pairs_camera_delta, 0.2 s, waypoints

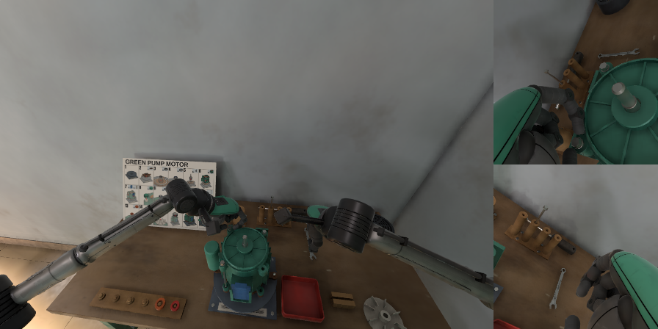R 167 193 477, 1 82 57, 19 -56 81, 12, tips 17 28 106, 17 66 108, 6 43 74, -10 40 66, -21 39 60. L -52 197 557, 1 82 57, -78 36 -51, 1, tips 8 -35 106, 27 -58 109, 6 -44 70, -9 -41 62, -22 -41 56. Base. Camera 693, 0 -82 -57

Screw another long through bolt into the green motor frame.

R: position x=+0 y=+0 z=+0 rotation rx=+0.0 ry=+0.1 rz=-0.2 grip=+1 thumb thumb_x=-1 thumb_y=+0 thumb_z=+0 index index_x=+0 index_y=+0 index_z=+0 middle middle_x=+0 middle_y=+0 middle_z=+0 little little_x=-1 little_y=+0 little_z=-1 | L: position x=+0 y=+0 z=+0 grip=-1 thumb thumb_x=+11 thumb_y=-2 thumb_z=-2 index index_x=-8 index_y=+3 index_z=-2 middle middle_x=+0 middle_y=+0 middle_z=+0 ring ring_x=+0 ring_y=+0 ring_z=-1 little little_x=+1 little_y=+0 little_z=-1 | base forward=+0 left=+0 turn_left=+0.0
